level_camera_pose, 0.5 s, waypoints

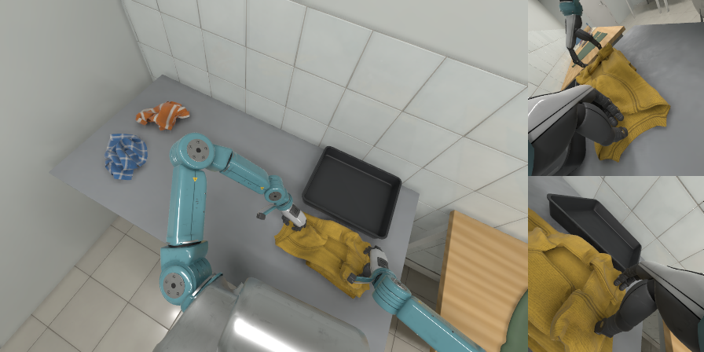R 404 837 123, 0 100 0, 49 0 87, 75, tips 15 2 125, 21 92 125, 4 92 125. L 169 884 270, 0 100 0, -90 0 43, 13, tips 15 -33 124, 21 -60 125, 4 -61 126. Base. Camera 1692, 6 88 47, 100 -7 0
R601709281500600500549500587075t500500500i500500500m500500500 L542721318500600500410500543013t500500500i500500500m500500500 B500500500

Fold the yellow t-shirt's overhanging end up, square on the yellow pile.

R601711281500600500549500587075 L542723318500600500409500541013
